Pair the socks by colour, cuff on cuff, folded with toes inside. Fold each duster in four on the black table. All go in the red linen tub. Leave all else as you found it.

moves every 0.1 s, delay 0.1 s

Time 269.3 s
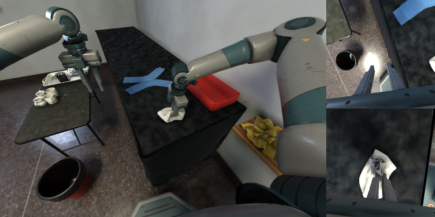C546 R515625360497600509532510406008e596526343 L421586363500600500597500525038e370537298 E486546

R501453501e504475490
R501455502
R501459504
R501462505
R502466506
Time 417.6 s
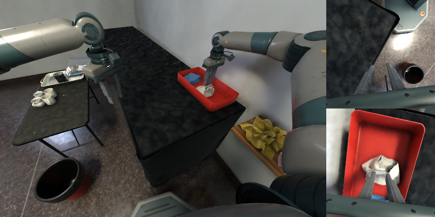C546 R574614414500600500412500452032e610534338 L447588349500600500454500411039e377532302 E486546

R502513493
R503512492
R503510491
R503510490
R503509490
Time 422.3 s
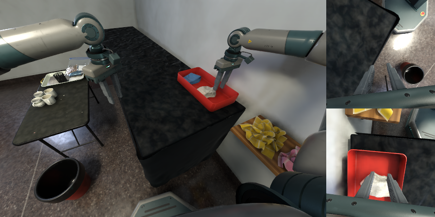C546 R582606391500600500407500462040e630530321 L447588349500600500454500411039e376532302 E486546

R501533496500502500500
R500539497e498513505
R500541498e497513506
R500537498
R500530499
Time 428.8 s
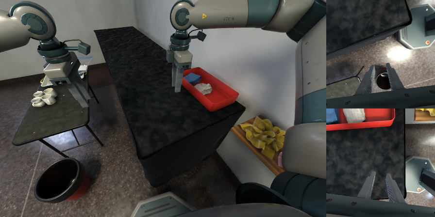C546 R515581360500600500524500403034e597511337 L423581337500600500525500403036e358527283 E486546

hold
hold
hold
R501500500 L501499500
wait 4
B500500495
B499500487
B499501477
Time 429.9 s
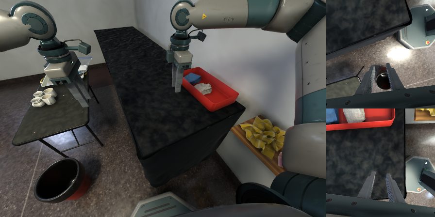C546 R515581360500600500524500403034e597511337 L423581337500600500525500403036e359527283 E486546

B499501467
B498501458
B497501449
B497501441
B497501434
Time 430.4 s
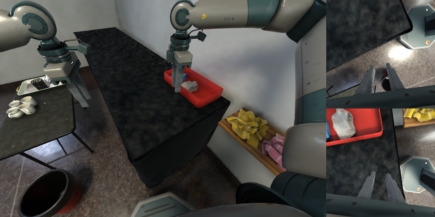C546 R515581360500600500524500403034e599511335 L423581337500600500525500403036e360527285 E486546

L501499499 B497501429
B497502424
B496502420
B496502416
B496502415
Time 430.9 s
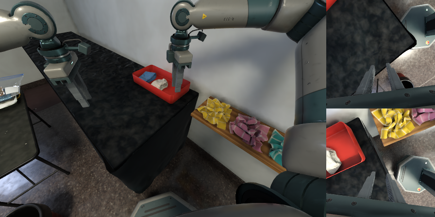C546 R515581360500600500524500403034e597511337 L423581337500600500525500403036e359527283 E486546

B496502415
B496502416
B497502417
B497502421
B496501426
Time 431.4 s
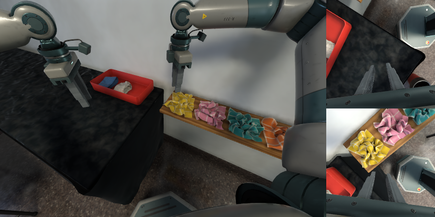C546 R515581360500600500524500403034e597511337 L423581337500600500525500403036e358527283 E486546

B496501431
B497501437
B498502445
B498501453
B498501462
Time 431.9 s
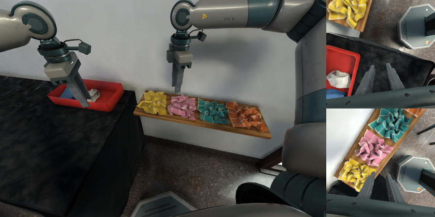C546 R515581360500600500524500403034e596511337 L423581337500600500525500403036e358527283 E486546

B499500471
B499500481
B500500491
hold
hold
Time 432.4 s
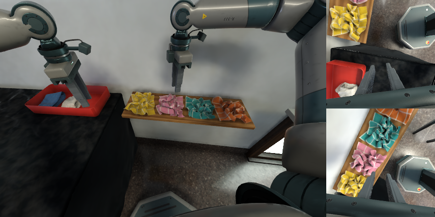C546 R515581360500600500524500403034e597511337 L423581337500600500525500403036e358527283 E486546

hold
hold
E501500
E511500
E527500
E538500
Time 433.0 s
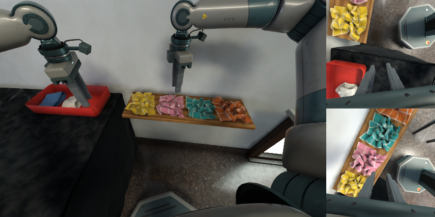C546 R515581360500600500524500403034e597511337 L423581337500600500524500403036e359527283 E486546

E533500
hold
hold
hold
hold
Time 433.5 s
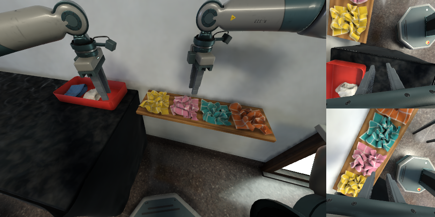C546 R534581356500600500509500400034e612511322 L440581347500600500510500400036e368527303 E494546

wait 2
R488507501500500502500 L510507511500506499500
R477514503500500504500 L519514522500511497500
R468522505500501506500 L527521532500516496500
R465525506501501507500 L529524535500518495500
R465525506501501507500 L529525534500518495500
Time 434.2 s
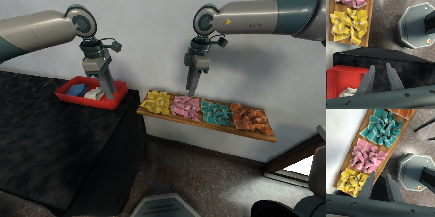C546 R530584357498600500509500400034e609513324 L443584351502600500503500400036e372530308 E494546

R467524505501501507500 L528525532500518495500
R469525505501501507500 L527525530501518495500
R471526506501501507500e486517513 L525526528501519495500
R473526506501500507500e490517511 L523526527501519495500
R475526505501500507500 L521526525501519495500
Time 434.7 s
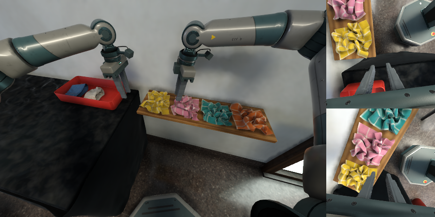C546 R517595360489599501507502400034e604519329 L455595365508600498476500403036e382538316 E494546

R478526505501501507500 L519527522500519495500
R481526505500501508500 L518527520501518495500
R484526505500501508500 L516527518500518495500e517520510
R486526505501501507500 L514527516501517495500e518519511
R488527505501500505500 L512527514500513496500e518517510
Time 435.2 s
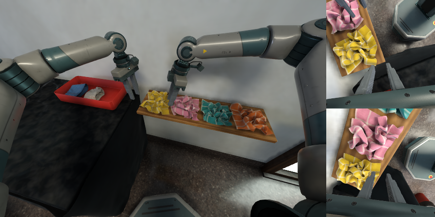C546 R509604362480598502506503400034e601527333 L462604374514599495455502411036e389546322 E494546

R490528504e493519507 L511527513
R492528505 L509528511
R493528505 L508527511
R495529505 L506529508501500500500
R497528505 L505528506
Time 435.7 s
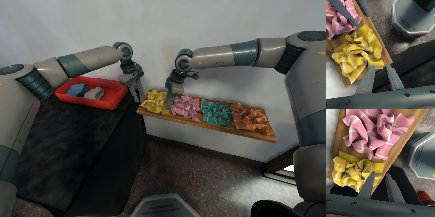C546 R504616364475597502506504400034e599533335 L467616380517598492443503418036e395552324 E494546

R499520503 L503520505
hold
hold
L500500499
hold
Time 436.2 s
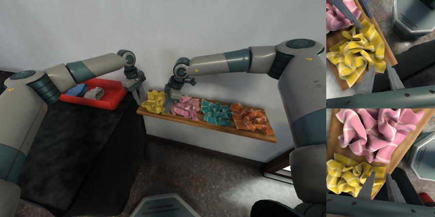C546 R503624366475597502506504400034e598538336 L468624382517598492443503418036e397556325 E494546

hold
R500502500 L499502500500505500500
R500505500 L499505500500510500500
R500508499 L499508501500514500500
R500509499 L499509501500515500500
